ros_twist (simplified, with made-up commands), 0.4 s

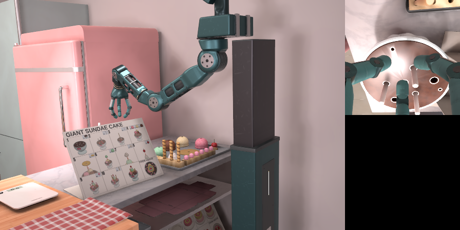R 651 30 260, 3 1 -100, -79 61 -2, 36, tips 0 -26 152, 23 13 152, -23 13 152. Base. Camera -756 1314 563, 62 -76 -16, -78 -63 -4

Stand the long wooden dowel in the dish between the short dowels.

twist: {linear: {x: -0.080, y: -0.156, z: -0.018}, angular: {x: -0.01, y: 0.04, z: 0.00}}
gripper: {position: 0.037}
thumb: {thumb_x: 0.000, thumb_y: 0.000, thumb_z: 0.000}
index: {index_x: 0.000, index_y: 0.000, index_z: 0.000}
middle: {middle_x: 0.000, middle_y: 0.000, middle_z: 0.000}
cmd_vel: {linear: {x: 0.000, y: 0.000}, angular: {z: 0.000}}
